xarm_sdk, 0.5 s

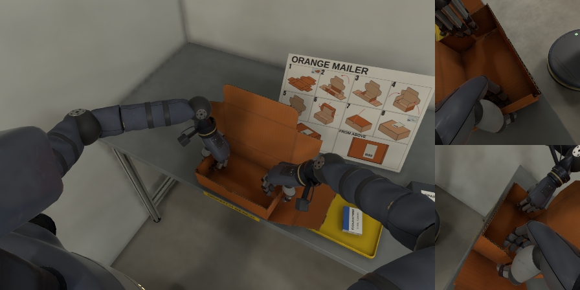R 526 -112 924, 0 0 -100, 5 100 0, 31, tips 14 23 124, 21 69 125, 4 69 125, -12 70 121, -27 71 110. L 540 130 890, -11 34 -93, -2 94 35, 5, tips 16 -36 124, 20 -54 122, 4 -58 124, -12 -58 120, -27 -56 109. Base. Camera 111 -223 1675, 51 37 -78, 51 -86 -7
right.set_servo_cartesian([526.2, -112.1, 923.7, 179.8, 0.1, 176.9])
right.set_gripper_position(272)
right.move_thumb(14.3, 23.5, 123.9)
right.move_index(21.1, 69.4, 125.4)
right.move_middle(3.7, 69.0, 125.4)
right.move_ring(-12.4, 69.6, 121.3)
right.move_little(-27.3, 71.5, 109.6)
left.set_servo_cartesian([540.4, 130.3, 889.5, 159.6, -5.3, -176.8])
left.set_gripper_position(47)
left.move_thumb(15.8, -36.0, 123.7)
left.move_index(19.9, -54.4, 122.5)
left.move_middle(4.0, -58.2, 124.1)
left.move_ring(-11.9, -58.1, 120.4)
left.move_little(-26.9, -55.8, 109.0)
base.move(0.0, 0.0, 0.0)

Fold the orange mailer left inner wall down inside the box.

right.set_servo_cartesian([524.8, -110.0, 919.6, 179.8, 0.2, 177.4])
right.set_gripper_position(72)
right.move_thumb(15.3, 36.0, 124.6)
right.move_index(21.1, 57.5, 125.5)
right.move_middle(3.8, 58.7, 125.4)
right.move_ring(-12.4, 58.3, 121.4)
right.move_little(-27.3, 60.1, 109.6)
left.set_servo_cartesian([540.9, 131.6, 879.6, 158.2, -5.4, -176.4])
left.set_gripper_position(4)
left.move_thumb(20.1, -70.6, 107.0)
left.move_index(19.8, -42.9, 118.2)
left.move_middle(4.4, -49.6, 120.5)
left.move_ring(-11.8, -54.9, 119.6)
left.move_little(-26.8, -55.2, 108.8)
